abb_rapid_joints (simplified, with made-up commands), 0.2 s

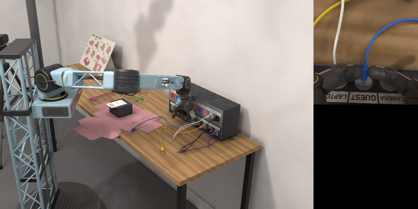R joints 35 80 72 93 -84 58 -70, 826 127 47, 18 15 -97, -60 80 1, 9, tips 0 -18 158, 30 108 170, 0 14 161, -30 95 176. Torso joints 538. Base. Camera 610 -1929 1112, 1 91 -42, 100 -1 0
MoveAbsJ [35.2,79.5,71.8,93.3,-84.2,58.2,-70.0], v10, fine, tool0;
g_MoveTo 8.7;
Set_thumb [0.0,-18.2,158.3];
Set_index [30.3,107.9,170.3];
Set_middle [0.0,13.8,161.3];
Set_ring [-30.3,95.3,176.5];
Set_torso [537.7];
Set_base [0.0,0.0,0.0];

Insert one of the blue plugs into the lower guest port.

MoveAbsJ [35.0,79.0,71.3,93.9,-85.3,57.8,-68.7], v20, fine, tool0;
g_MoveTo 21.2;
Set_thumb [0.0,-23.8,158.3];
Set_index [30.3,114.9,165.3];
Set_middle [0.0,21.4,160.8];
Set_ring [-30.3,109.3,169.0];
Set_base [-0.1,0.0,0.0];
